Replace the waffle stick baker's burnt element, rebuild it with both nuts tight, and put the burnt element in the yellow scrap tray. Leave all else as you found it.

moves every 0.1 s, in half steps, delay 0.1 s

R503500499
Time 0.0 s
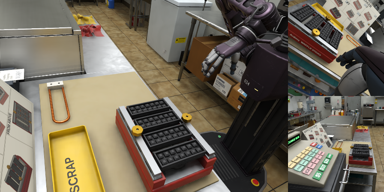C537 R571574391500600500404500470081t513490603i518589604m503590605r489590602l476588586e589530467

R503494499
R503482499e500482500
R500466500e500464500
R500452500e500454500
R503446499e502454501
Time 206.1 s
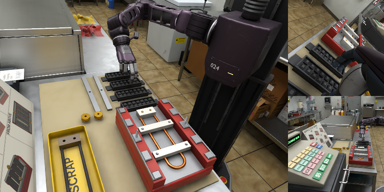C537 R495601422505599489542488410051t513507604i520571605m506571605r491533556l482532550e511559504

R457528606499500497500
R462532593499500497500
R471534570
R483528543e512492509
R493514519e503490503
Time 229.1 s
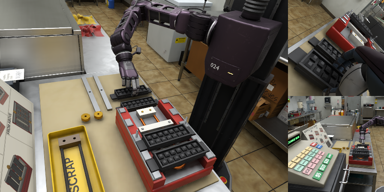C537 R501612410506599487541486410038t513515605i520565605m505565605r492534551l483534546e504556497

Rr500500498l500500498
hold
hold
Rr500501498l500501499
R503494497
R504472489
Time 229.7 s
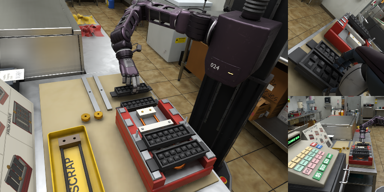C537 R501610410506599487541486410038t513515605i520565605m505565605r492535548l482534544e504556498

R509448478
R518434453
R529434430
R534444412502500501500
R537456405e450464412
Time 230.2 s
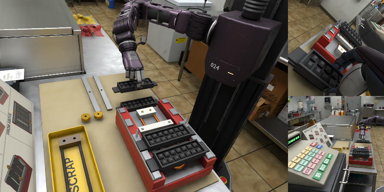C537 R505597400505599488541486410038t513515605i520565605m505565605r492535548l482535543e500554492

R539464399e452458402
R539470399e460458399
R540478397500500500500e466466393
R540482397e476466384
R540490396e485466383
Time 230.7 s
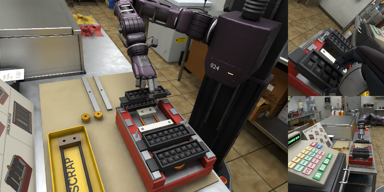C537 R514590372505599489541488410038t513515605i520565605m505565605r492535548l482535543e487543461

R539496399499500502500e494472388
R534504419e499486408
R523510445499502502500
R513508473
hold
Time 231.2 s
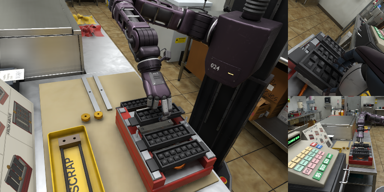C537 R521591354504599490541489409038t513515605i520565605m505565605r492535548l482535543e486539441

hold
hold
R500512500
R500526500
R500530500500498500500
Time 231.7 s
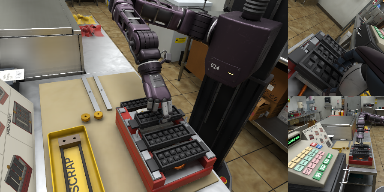C537 R521594354504599489541488409038t513515605i520565605m505565605r492535548l482535543e486541441

R503524499t503532490i499484497m499484496r500501499l500500499
R504514500500500500500t501511498i500494499m500494499r500501500l500500499
Rt500499500i500501500m500501500r500499500l500500501
R502504501t500497500i500503500m500503500r500499500l500500501
Rt500496500i500505500m500505500
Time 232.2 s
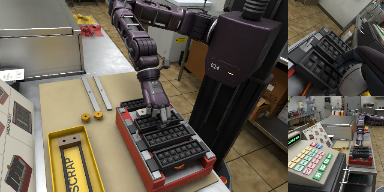C537 R521597354505599489541488410042t513511605i520567605m505566605r492535548l482535544e485543440

Rt500491499i500510500m500510500r500500503l500500502
Rt500493499i500507500m500511500r500499503l501499504
Rt500497500i500501500m500511500r499501504
R503490497t500501500i500497500m500511500r500500505l500500502
R503470497t500503500m500511499l500500501
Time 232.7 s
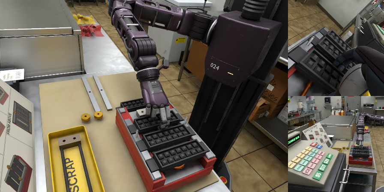C537 R520597355505599489541488410055t513505604i520573605m505571605r492534551l482534547e485543440

R500462511t500502500m500510499r500499503l500500501
R490468537m500504500
R480486569m500493501r500500501l500500501
R471504592498498499500m500490501e503520602
R469520602l500500501e510528618
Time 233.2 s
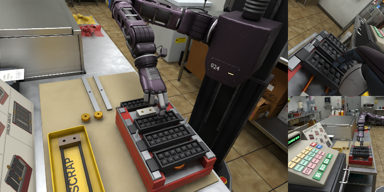C537 R517591366505599488541488410054t512507604i520571605m505575605r492534555l482534549e486543455

R468532605e520536621
R469544602501500498500l501499501e528542611
R469556597e535542604
R476562579
R484560552500498500500
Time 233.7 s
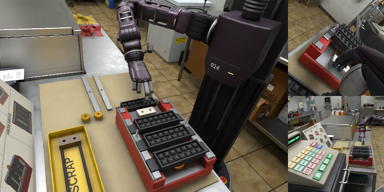C537 R509601389506599487541486410052t512507604i520571605m505572605r492534555l482533550e491550477

R492546525
R498524510500500500500
hold
hold
hold
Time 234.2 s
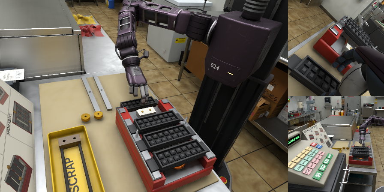C537 R508609395506599487542486410052t512507604i520571605m505572605r492534555l482533550e495554484

R501514498
R501528496
R501532496
R501526498
R503514499
hold
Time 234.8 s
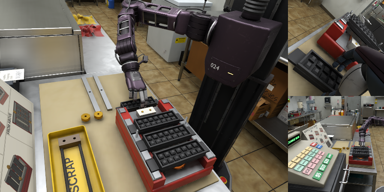C537 R508615394506599487542486410052t512507604i520571605m505572605r492534555l482533550e494556483

hold
Rt500506500i500495500m500495500
hold
Ri500495500m500495500
Rt500504500i500499500m500495500
